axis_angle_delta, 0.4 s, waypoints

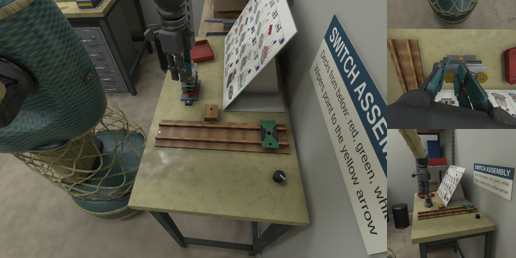R 532 -26 106, 0 -1 -100, 32 95 -1, 22. Camera 643 -550 521, -11 59 -80, 99 7 -8

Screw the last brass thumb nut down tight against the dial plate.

position: 0.3 -1.4 0.0; rotation: 0.01 0.01 1.00 52.6; gripper: 1.4
